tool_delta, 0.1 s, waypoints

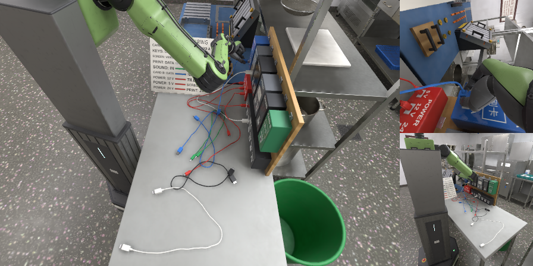R 241 604 944, 73 68 -3, 8 -5 100, 3, tips 15 34 124, 15 60 126, 7 45 63, -10 43 55. Base. Camera 1628, 2 79 61, 100 -2 0

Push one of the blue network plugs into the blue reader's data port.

R497500503500499500497t502512496i502488496m500500500r500500500 B500500500
